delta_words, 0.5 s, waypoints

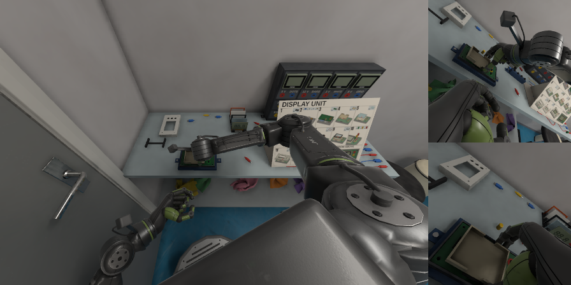R -63 556 392, -6 100 3, 0 -3 100, 64, tips 15 7 125, 24 86 125, 7 86 125, -10 42 56, -22 42 51. L -59 481 156, 97 19 15, 20 -25 -95, 10, tips 17 -29 106, 18 -65 108, 6 -43 74, -10 -40 66, -21 -39 60. Base. Head -25 49. Camera 597, 0 76 65, 100 0 0

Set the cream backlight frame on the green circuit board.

R right 1 down 2 near 1 tipnear 2 tipright 1 close 15t501512500i500494500m500494500r500499501l500500500 L tipaway 0 open 1t500500500i500500500m500500500r500500500l500500500 B500500500 E501500
